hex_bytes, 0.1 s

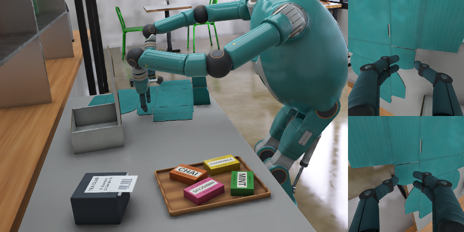R -147 501 1879, -1 90 -43, -2 -43 -90, 30, tips 0 -25 146, 12 22 147, -12 22 147. L -154 504 1493, 1 90 43, -1 43 -90, 30, tips 0 25 146, 12 -22 147, -12 -22 146. Base. Camera 550, -3 35 94, 100 8 0

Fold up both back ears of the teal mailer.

800800800800800800C2A800800800800800800800800800800800800800800800C2F800800800800800800800800800800800800
